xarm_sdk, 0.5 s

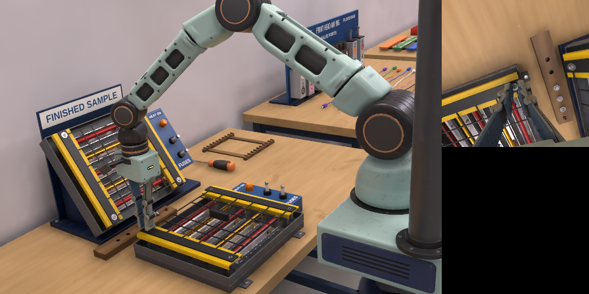R 587 130 92, 0 0 -100, 100 -8 0, 13. Base. Camera -316 909 714, 60 -72 -36, -79 -61 -8
arm.set_servo_cartesian([587.1, 129.6, 91.5, 179.8, 0.2, 85.4])
arm.set_gripper_position(78)
base.move(0.0, 0.0, 0.0)

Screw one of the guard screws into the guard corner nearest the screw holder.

arm.set_servo_cartesian([587.0, 129.7, 83.8, 179.7, 0.0, 95.0])
arm.set_gripper_position(0)
